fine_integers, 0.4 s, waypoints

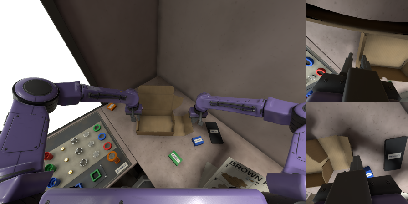R 489 -264 71, 0 -1 -100, -2 -100 1, 0. L 503 112 85, 0 -1 -100, -5 -100 1, 27. Base. Head 0 52. Camera 122 0 739, 62 0 -79, 0 -100 0
48889,-26396,7078,31363,-328,29,0,50292,11185,8498,31321,-764,56,2735,0,0,0,12,9074

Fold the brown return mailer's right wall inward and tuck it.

49010,-27938,5096,33466,-371,-9,2282,50405,11210,7754,31360,-741,-57,2772,-2,0,-6,11,9066
